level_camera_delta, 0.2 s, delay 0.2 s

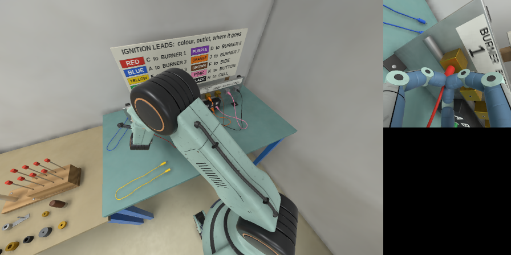R -301 558 497, -35 42 84, 72 -46 52, 1, tips 0 -9 133, 4 3 131, -9 6 133. Base. Camera 1547, 0 78 62, 100 0 0

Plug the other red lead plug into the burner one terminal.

R495499515500500500502t500514489i485491486m519488483 B500500500
